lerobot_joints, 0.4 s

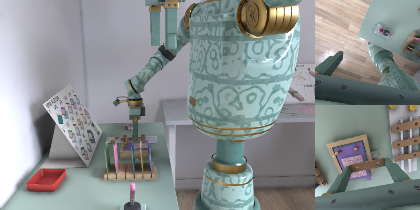R joints 17 64 -56 112 72 -80 -99, 287 -340 867, 0 0 -100, -20 -98 0, 79. L joints -3 140 11 122 159 -80 53, 333 318 1292, 0 0 -100, 0 -100 0, 110. Torso joints 470. Base. Camera 495 935 1321, -23 -94 -25, -97 24 -1
{"right_j1.pos": 16.9, "right_j2.pos": 64.1, "right_j3.pos": -55.6, "right_j4.pos": 111.9, "right_j5.pos": 71.5, "right_j6.pos": -80.1, "right_j7.pos": -99.2, "right_grip.pos": 72, "left_j1.pos": -2.8, "left_j2.pos": 140.1, "left_j3.pos": 10.8, "left_j4.pos": 122.2, "left_j5.pos": 158.7, "left_j6.pos": -80.1, "left_j7.pos": 52.9, "left_grip.pos": 100, "t1.pos": 469.7, "forward.pos": 0.0, "left.pos": 0.0, "turn_left.pos": 0.0}

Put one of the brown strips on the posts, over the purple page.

{"right_j1.pos": 22.0, "right_j2.pos": 55.9, "right_j3.pos": -56.7, "right_j4.pos": 108.2, "right_j5.pos": 72.5, "right_j6.pos": -87.3, "right_j7.pos": -95.6, "right_grip.pos": 69, "left_j1.pos": -2.7, "left_j2.pos": 140.1, "left_j3.pos": 10.7, "left_j4.pos": 122.2, "left_j5.pos": 158.7, "left_j6.pos": -80.1, "left_j7.pos": 52.9, "left_grip.pos": 100, "t1.pos": 469.7, "forward.pos": 0.0, "left.pos": -0.1, "turn_left.pos": 0.0}
